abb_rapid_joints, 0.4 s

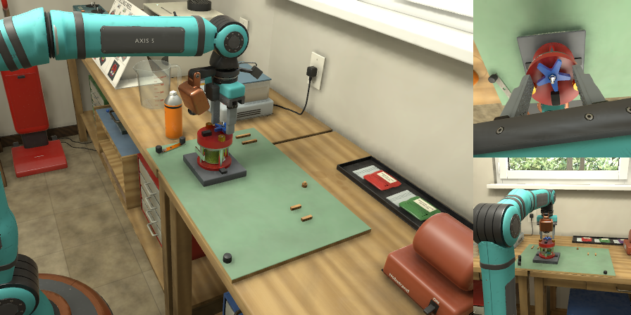R joints 23 -2 96 0 86 168, 589 -223 142, 0 0 -100, -19 -98 0, 57. Camera -95 -883 621, 64 57 -52, 69 -72 6
MoveAbsJ [22.8,-2.4,95.9,-0.2,86.4,167.9], vmax, fine, tool0;
g_MoveTo 56.8;

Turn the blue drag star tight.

MoveAbsJ [22.9,-2.5,95.9,-0.1,86.3,156.3], vmax, fine, tool0;
g_MoveTo 56.9;
